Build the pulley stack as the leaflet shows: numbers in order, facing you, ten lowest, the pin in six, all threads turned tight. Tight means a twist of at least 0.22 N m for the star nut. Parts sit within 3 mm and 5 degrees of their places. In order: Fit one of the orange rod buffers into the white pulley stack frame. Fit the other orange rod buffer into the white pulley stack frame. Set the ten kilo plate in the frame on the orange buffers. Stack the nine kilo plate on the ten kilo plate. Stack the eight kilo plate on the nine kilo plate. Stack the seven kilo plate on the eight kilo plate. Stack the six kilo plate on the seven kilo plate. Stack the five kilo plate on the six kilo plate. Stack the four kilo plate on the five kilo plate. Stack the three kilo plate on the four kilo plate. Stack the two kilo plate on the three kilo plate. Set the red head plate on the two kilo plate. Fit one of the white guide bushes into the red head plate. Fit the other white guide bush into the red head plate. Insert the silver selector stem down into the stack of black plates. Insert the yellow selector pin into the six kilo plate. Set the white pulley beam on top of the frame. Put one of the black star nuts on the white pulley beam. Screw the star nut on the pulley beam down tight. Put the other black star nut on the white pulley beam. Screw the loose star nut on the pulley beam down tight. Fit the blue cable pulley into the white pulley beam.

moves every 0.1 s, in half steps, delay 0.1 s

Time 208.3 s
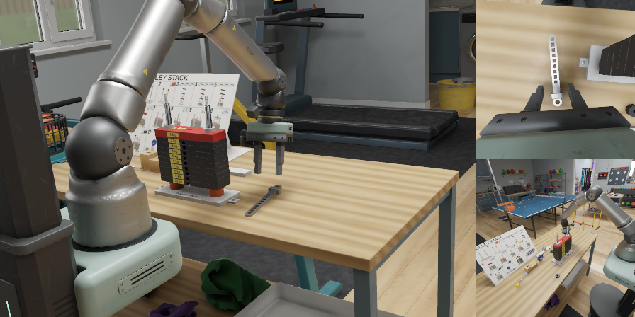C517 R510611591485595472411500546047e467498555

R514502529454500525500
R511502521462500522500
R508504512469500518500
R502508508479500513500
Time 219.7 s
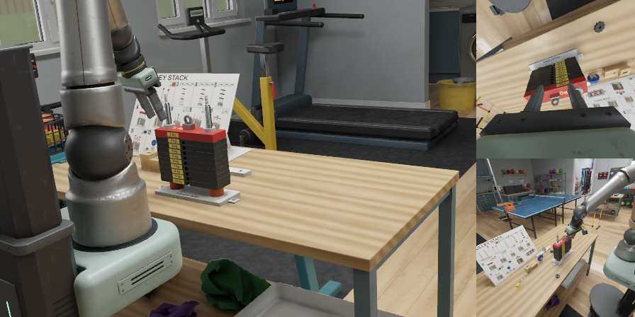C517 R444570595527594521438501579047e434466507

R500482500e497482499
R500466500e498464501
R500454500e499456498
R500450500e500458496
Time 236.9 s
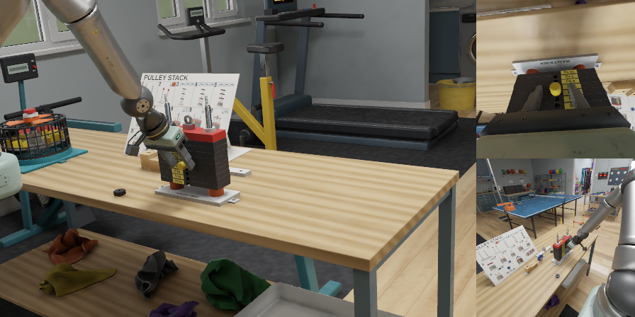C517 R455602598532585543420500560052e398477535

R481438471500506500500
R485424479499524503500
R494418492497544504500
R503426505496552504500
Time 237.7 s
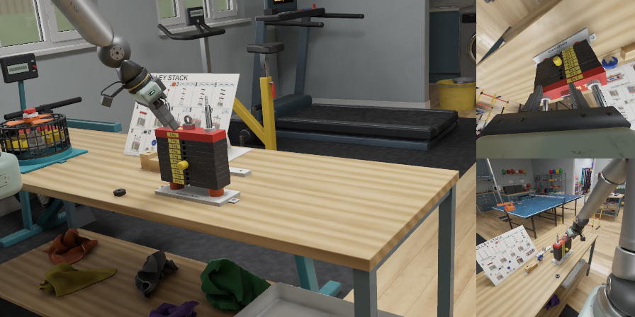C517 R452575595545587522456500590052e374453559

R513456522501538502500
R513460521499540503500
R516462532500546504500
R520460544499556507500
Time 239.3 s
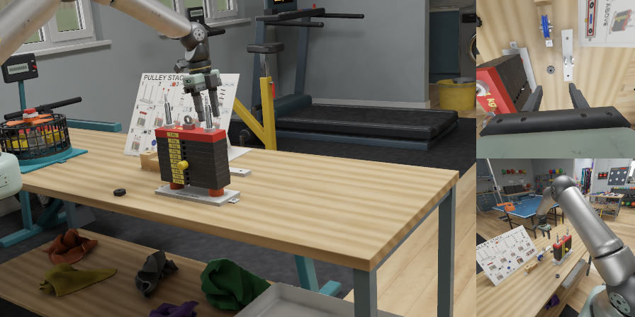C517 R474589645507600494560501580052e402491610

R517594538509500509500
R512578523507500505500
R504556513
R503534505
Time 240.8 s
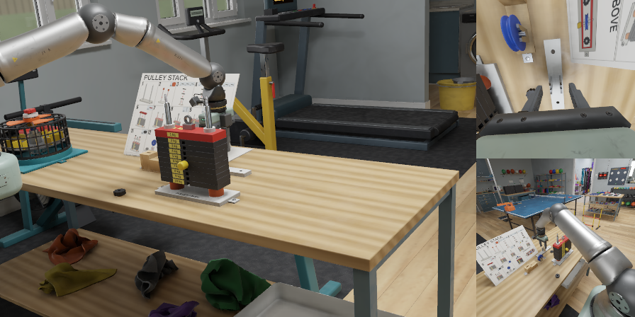C517 R477615653500600500560500580052e410511613

R499546498
R500538500
R502528499
R500522500
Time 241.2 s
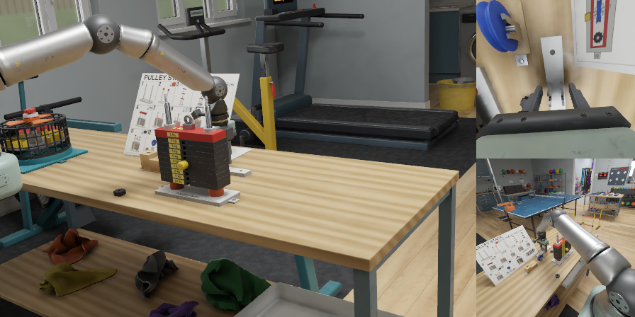C517 R477625653500600500560500580052e412518614

hold
R500502500
R500500500
hold
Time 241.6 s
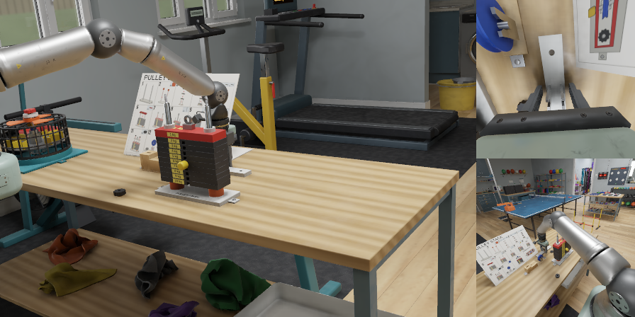C517 R477627653500600500560500580052e412519614

R500500500500500500460
R500500500500500500460
R500500500500500500460
R500500500500500500490
R500498500500500500490
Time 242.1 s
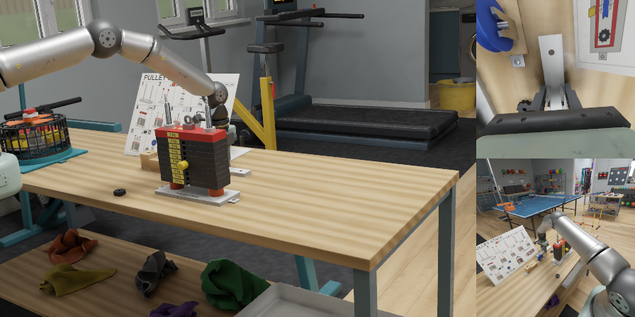C517 R477627653500600500560500580036e412519614

R500484500500500500490
R500468500
R500460500
R500464500
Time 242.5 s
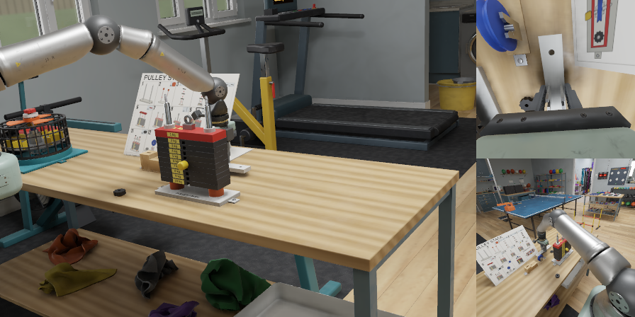C517 R477623653500600500560500580036e411517614

R500476500
hold
hold
hold
R500482500
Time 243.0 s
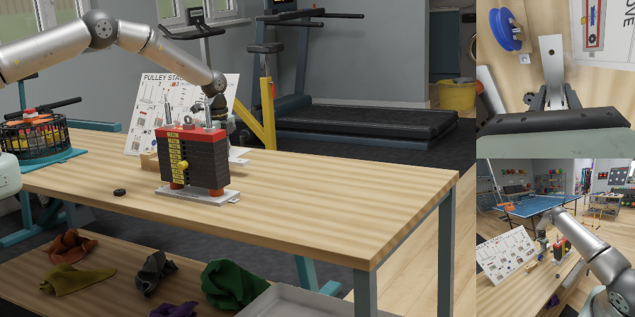C517 R477619653500600500560500580036e411514613

R500464500e499476489
R499440498
R499420494
R497402490
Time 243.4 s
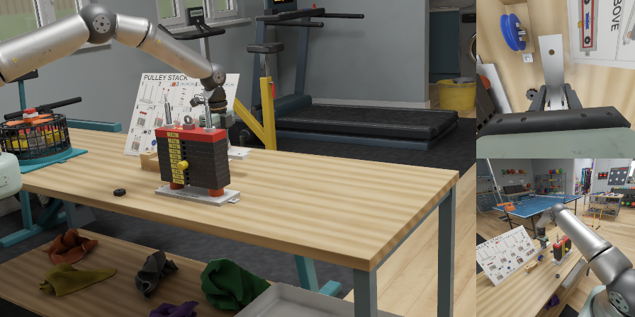C517 R477612653500600500560500580036e410509611

R495394485
R491390478
R489392470
R487396460
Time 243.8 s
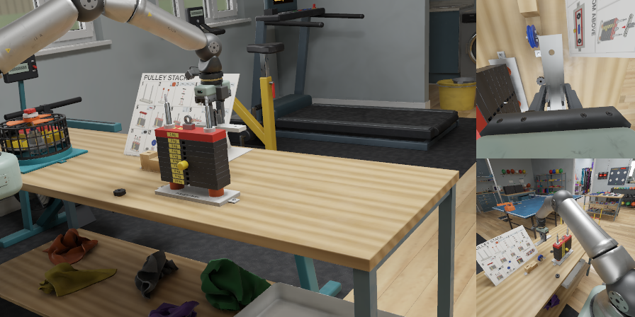C517 R475587649500600500560500580036e403490606

R485402452
R479408441
R477416431
R473428420
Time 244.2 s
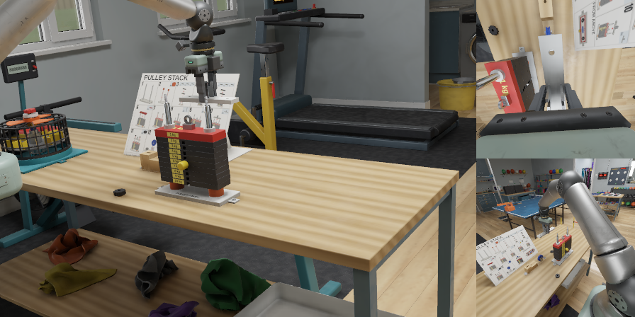C517 R472566637500600500560500580036e395474597

R471442411
R468460409
R469478412
R476494425
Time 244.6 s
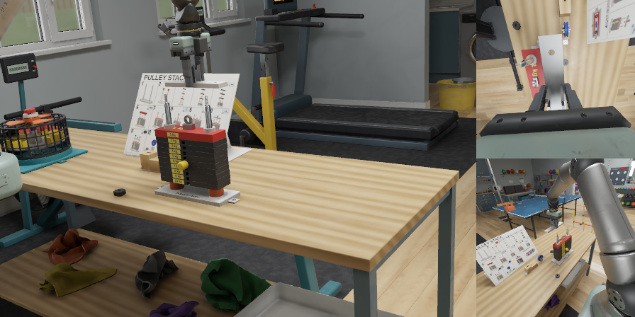C517 R465555618500600500560500580036e385462586

R482504442
R487510466
R493510481
hold
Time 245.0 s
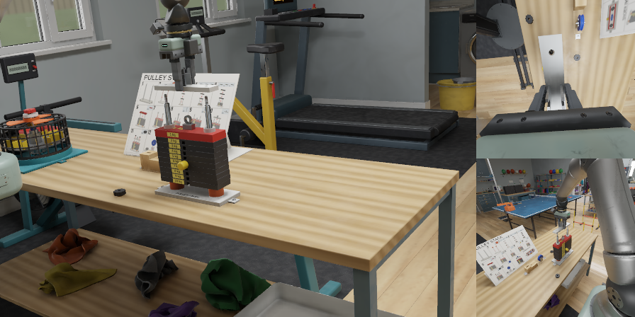C517 R461556607500600500560500580036e383460582

R499500498501500502500
hold
hold
R500500500
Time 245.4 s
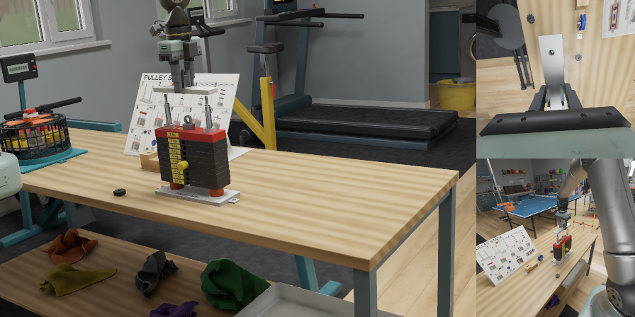C517 R461557607499600501560500580036e383460582

R500504500e504502494
R500508500
R500508500
R500508500
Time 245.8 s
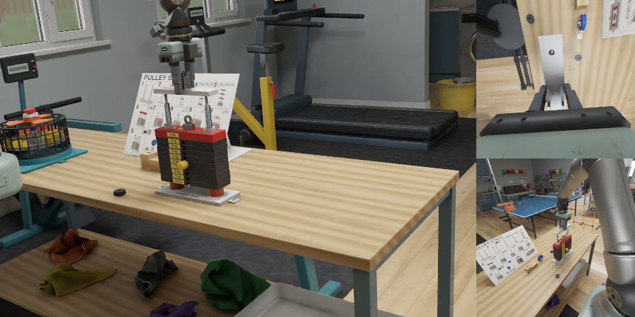C517 R461558606499600501560500580036e384460582

R500510500
R500510500
R500508500
R500508500
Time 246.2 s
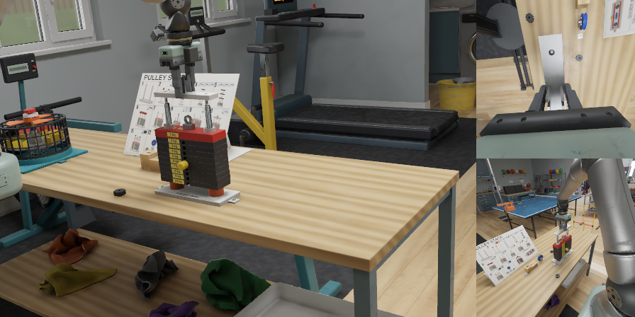C517 R461560607499600501560500580036e385461582

R500510500
R500510500
R500508500
R500508500
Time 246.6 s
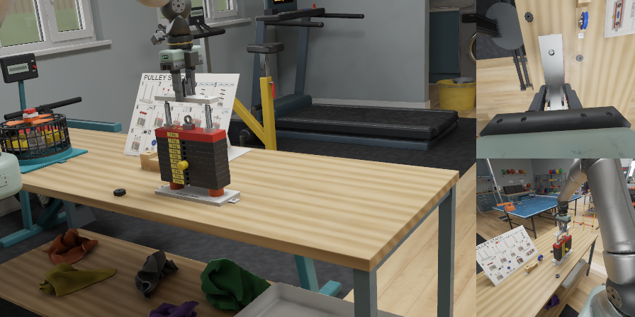C517 R461562607499600501560500580036e385462582

R500508500
R500508500
hold
hold
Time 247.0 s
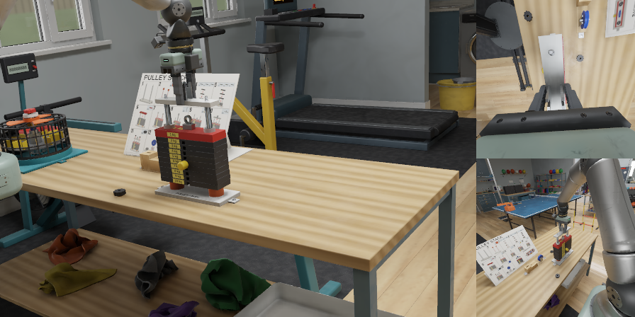C517 R461564607499600501560500580036e386462582

R500504500501500502516
R500502500
R500502500500500500500
hold
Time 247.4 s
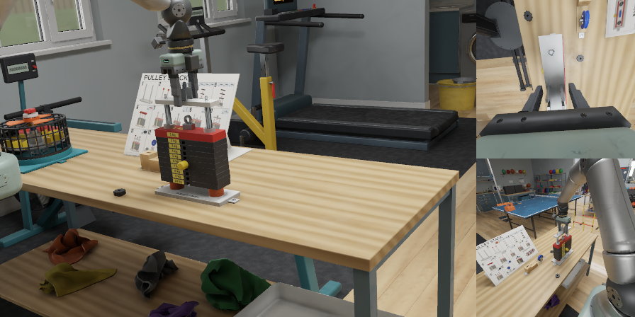C517 R461565607499600501560500580052e386462582

hold
hold
R500482500
R500464500
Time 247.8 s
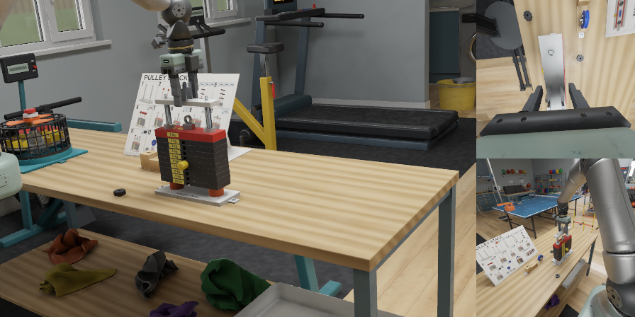C517 R461564607499600501560500580052e386462582

R500446500
R500436500
R504430507
R511434521
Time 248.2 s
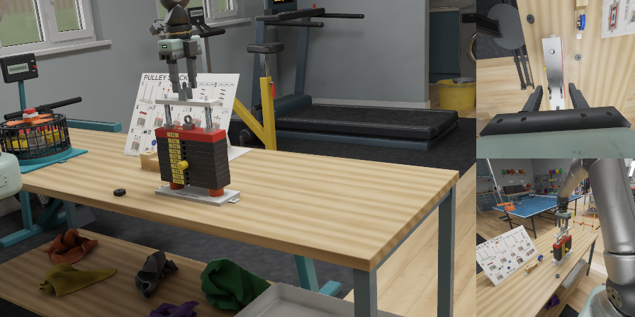C517 R461552607499600501560500580052e382459581

R528446551
R543464577
R549498589501502502500
R548530588
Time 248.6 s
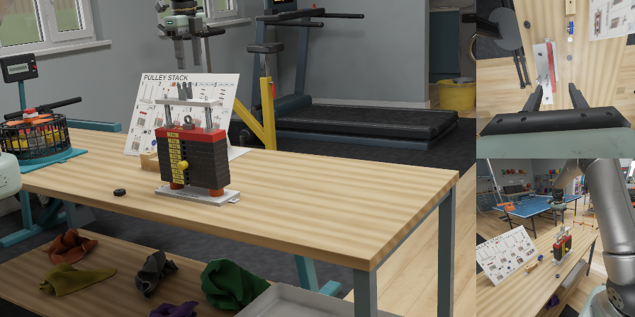C517 R468542619499600501560500580052e388465588

R540564576
R530590559
R517606534
R506612517499500498500e528538515
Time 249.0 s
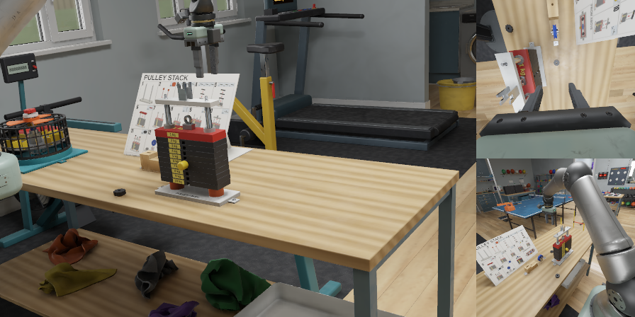C517 R476557634498600501560500580052e398478597

R498614505
R494614496
R492614493501500497500
R492612493
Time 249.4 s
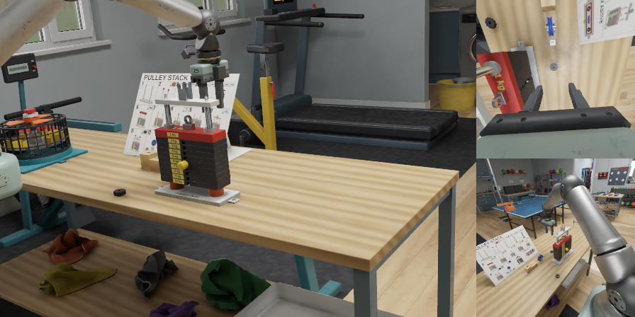C517 R476579635499600500560501580052e402484599

R495608494
R496600496
R496584496
R499566498499500498500
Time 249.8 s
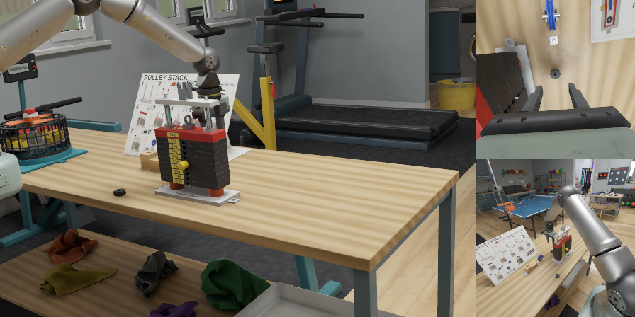C517 R474605634499600500560500580052e409495602

R502544499
R500526500
hold
R500502500
